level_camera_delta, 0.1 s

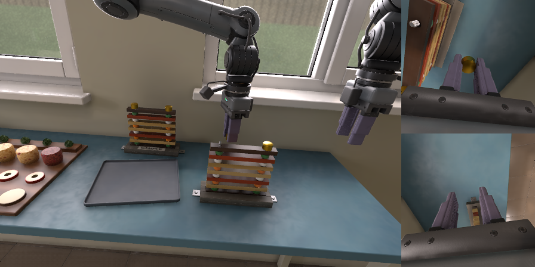R 376 206 450, 0 100 0, -3 0 -100, 38. L 104 270 539, 1 100 0, -20 0 98, 24. Base. Camera 429, 3 45 89, 100 -6 0

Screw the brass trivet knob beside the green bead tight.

R500500500 L494480486500482501476 B500500500
